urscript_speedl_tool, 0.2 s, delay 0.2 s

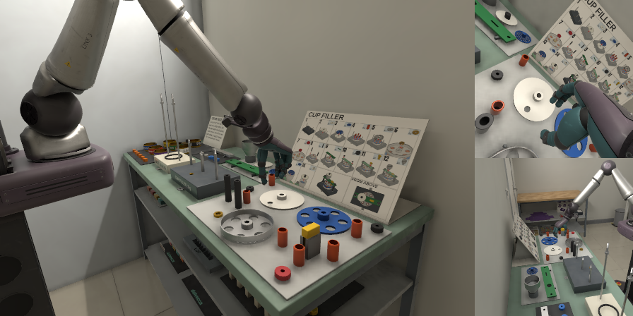R 89 267 712, 0 100 0, 72 0 69, 52, tips 15 14 124, 23 81 125, 6 81 125, -10 40 66, -22 39 59. Base. Camera 382, -1 28 96, 100 5 0

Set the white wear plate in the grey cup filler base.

speedl(in_tool([0.026, 0.088, 0.102, 0.00, 0.00, 0.00]), a=5)
rq_move(114)
set_thumb([0.000, 0.000, 0.000])
set_index([0.000, 0.000, 0.000])
set_middle([0.000, 0.000, 0.000])
set_ring([0.000, 0.000, 0.000])
set_little([0.000, 0.000, 0.000])
set_base([0.000, 0.000, 0.00])
